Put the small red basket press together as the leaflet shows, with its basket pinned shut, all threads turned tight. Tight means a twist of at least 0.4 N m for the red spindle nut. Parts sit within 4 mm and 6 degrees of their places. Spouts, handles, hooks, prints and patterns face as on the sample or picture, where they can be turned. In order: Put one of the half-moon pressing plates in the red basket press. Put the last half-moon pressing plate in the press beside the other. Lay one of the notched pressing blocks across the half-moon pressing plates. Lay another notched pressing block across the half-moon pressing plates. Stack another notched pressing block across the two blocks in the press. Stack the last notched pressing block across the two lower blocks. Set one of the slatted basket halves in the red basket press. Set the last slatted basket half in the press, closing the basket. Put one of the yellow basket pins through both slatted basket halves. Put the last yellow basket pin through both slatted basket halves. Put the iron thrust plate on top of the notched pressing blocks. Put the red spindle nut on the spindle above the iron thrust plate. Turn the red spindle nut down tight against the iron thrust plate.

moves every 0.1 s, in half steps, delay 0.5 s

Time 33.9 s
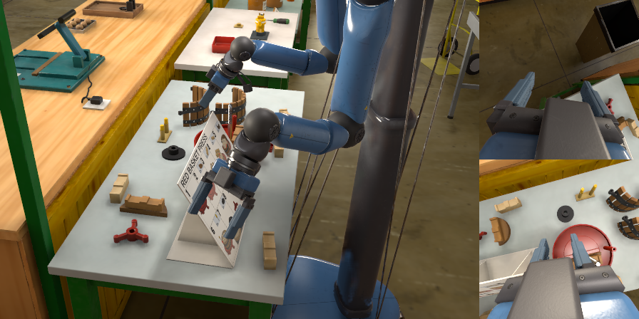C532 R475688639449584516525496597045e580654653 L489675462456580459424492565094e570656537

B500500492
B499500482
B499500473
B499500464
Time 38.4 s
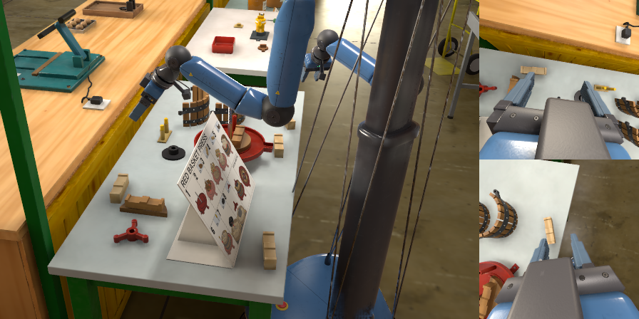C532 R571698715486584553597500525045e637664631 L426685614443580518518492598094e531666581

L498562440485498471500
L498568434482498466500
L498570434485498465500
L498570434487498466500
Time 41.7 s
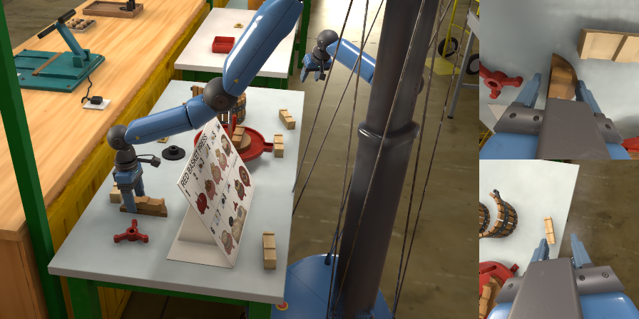C532 R571698715486584553597500525045e637664631 L426746573513599498516500599070e491654578

L501498498500500500460
L501498498500500500460
L500500500500500500463
hold
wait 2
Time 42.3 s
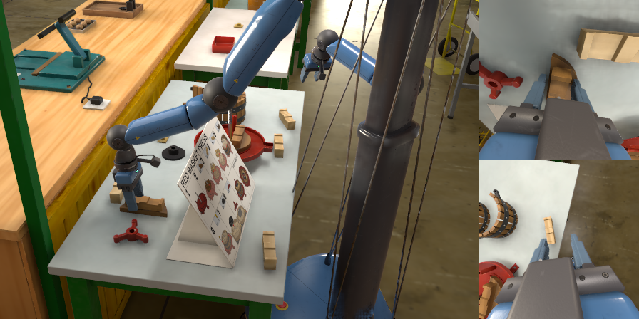C532 R571698715486584553597500525045e637664631 L426746573513599498516500599044e491654578

R496512501500500500525 L500486500
R487528500 L503470503500498500500
R477550498 L513458522497490501500
R469570497 L527450544497478503500
R465582498 L540454565498466506500
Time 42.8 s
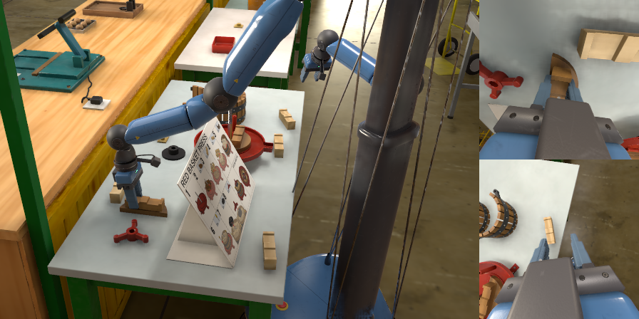C532 R571698715486584553597500525045e637664631 L426746573513599498516500599031e491654578

R464584500 L546460580497460508500
R468574499500500500500 L546462585498458506500
R471558498 L544462586498456506500
R480540497 L544464586501454504500
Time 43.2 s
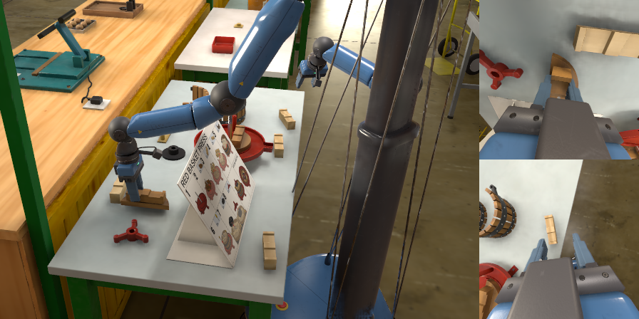C532 R567706715487584553597500524060e636664632 L428740576512599497510501599031e496656579

R488524498 L544464586502456505500
L545462586503456503500
L545460586503456503500
L547462587504456501500
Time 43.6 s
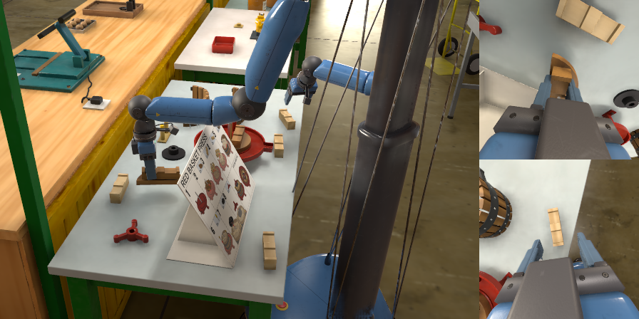C532 R560723715487584553597500524070e633665637 L438730594507600498480503598031e510662583

L547466587506454500500
R500500500 L552472585506454500500
L559480583506452500500
L568492576507452498500
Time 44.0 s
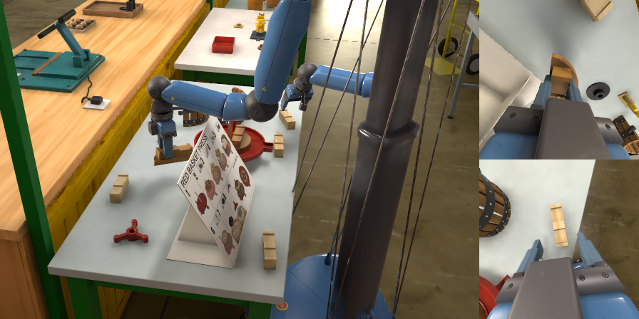C532 R557728714487584553597500524070e630665639 L447722613504600501448501585031e520664585

L578504566508452494500
L582518555508454494500
L582530544506458494500
L573536535506464494500
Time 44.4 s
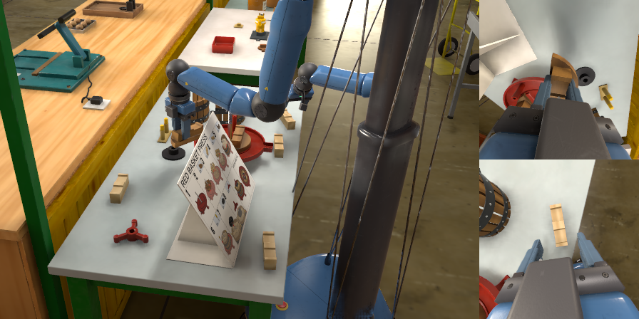C532 R558728714487584553597500524070e630665639 L459715631501600505422498563031e525665586

L559534525506472496500
L540528514503484497500
L520522503
L509512499
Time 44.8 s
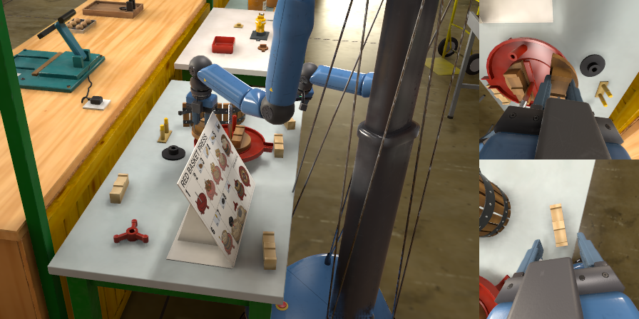C532 R558728715487584553597500524070e630665639 L476718645501599510405498532031e531665584

hold
hold
hold
R499514504 L501504503503500499500
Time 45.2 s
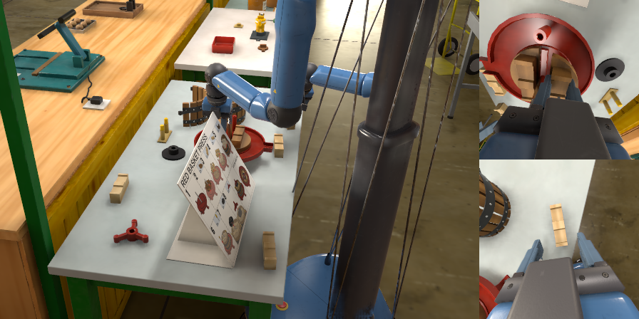C532 R558728714487584553597500524070e630665639 L487724649502599513401500515031e536666580

R499530508 L506510502
R498544512 L504516501
R496552516 L502518501
R496552516 L502516501
R497546514 L500514500
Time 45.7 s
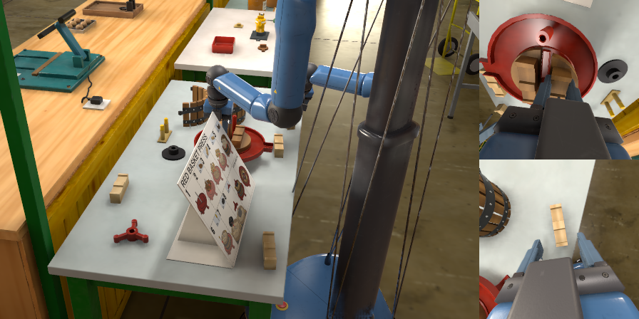C532 R558728714487584553597500524070e630665639 L487725649502599513401500515031e536666579

R499536508 L501508498
R498524506
R499512502
hold
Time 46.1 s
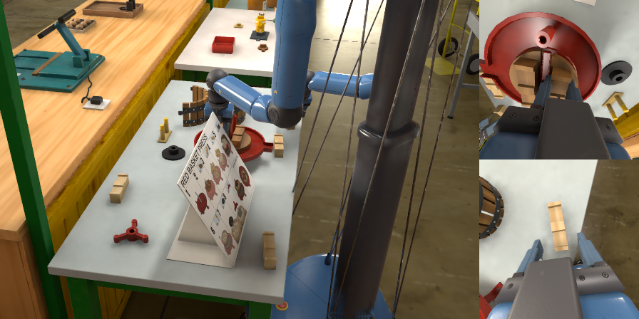C532 R557737717487584553597500524070e627666641 L488729650503599514401501515031e536666579

R500500500
hold
R500500500500500500460 L500500500500500500514
R500498500500500500460
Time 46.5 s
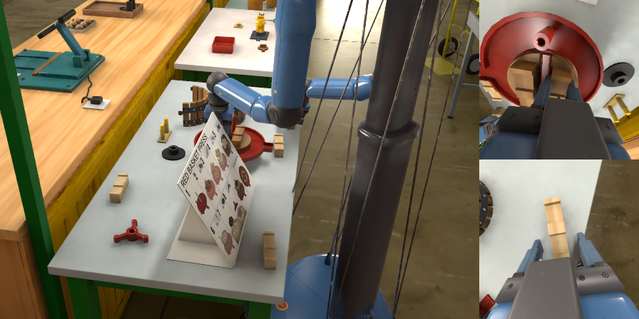C532 R556746719487584553597500524070e623666643 L488731650503599514401501515031e536666579

R500498500500500500460
R500500500500500500460
R501500498500500500460
R500500500500500500464
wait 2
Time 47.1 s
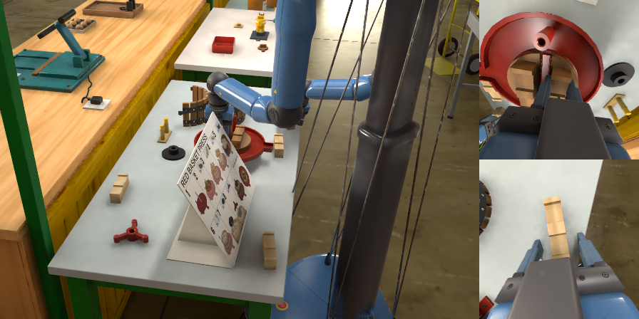C532 R556746720487584553597500524065e623666644 L488731649503599514401501515031e536666579

hold
hold
R500482500 L501486498
R497466497 L499470496
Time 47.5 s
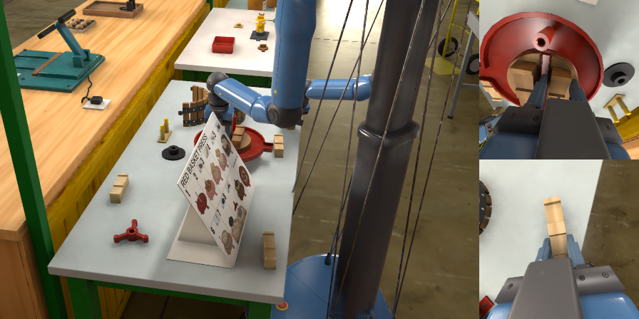C532 R556746720487584553597500524032e623666644 L488731649503599514401501515045e536666579

R485450484500490500500 L498456493
R469440468500480500500 L502446488500504500500
R457438455500472500500 L520444473502520501500
R449444448500466500500 L539448457503538499500
R446448442500464500500 L554456443503552499500
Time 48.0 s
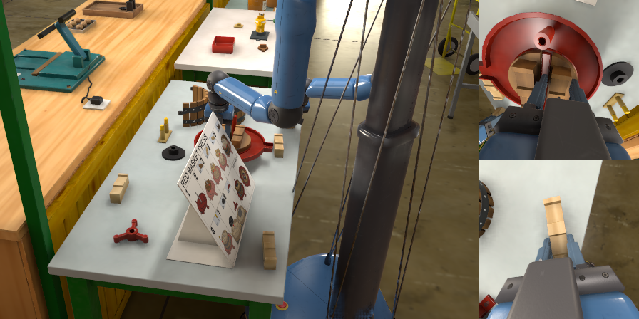C532 R556744720487584553597500524032e623666643 L488729649503599514401501515045e537666579

R443448441500462500500 L563462436505562498500
R443450441500462500500 L567466431504566495500
R443452441499464502500 L570470429503566492500
R443452441499464502500 L567484431501566492500
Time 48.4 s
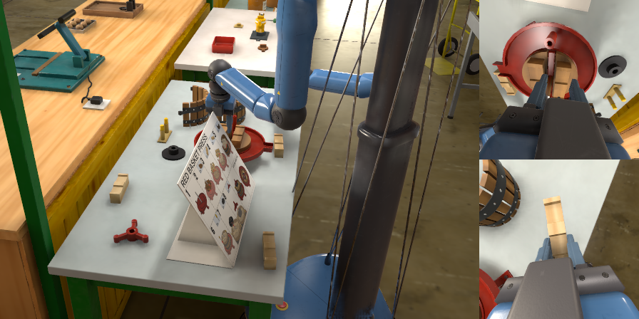C532 R549731712478584550592500540032e627666641 L491717645504599515403500525045e539666576

R443454441500464500500 L567498431499568491500
R443458441500464500500 L562516433495570490500
R443460439500462500500 L557532436491568488500
R444470437500462500500 L547542447491558490500
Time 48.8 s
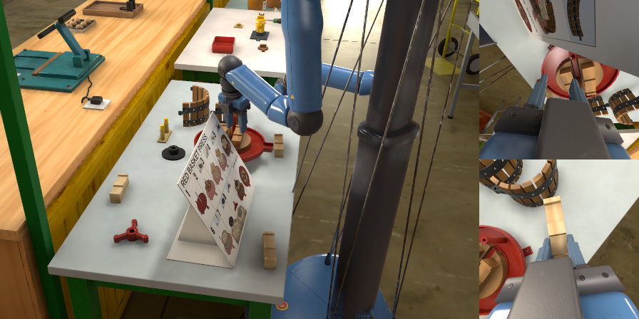C532 R537720699466584542577499564032e629665641 L505709631513598514425500566045e549664565

R443478439499464502500 L536542458491548495500
R444496437499464502500 L523532470494534498500
R444512437500464500500 L513520481496520499500
R449526441500468500500 L506510494
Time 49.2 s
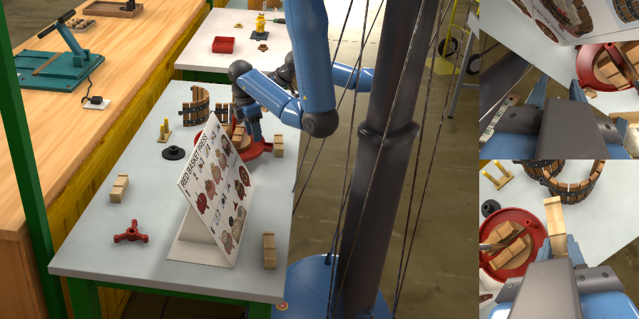C532 R524710686455584531556500583032e627666643 L519710616524597503467506594045e557660556

R457534448497474501500 L503502499498502499500
R474532465497484501500
R492524482500494500500
hold
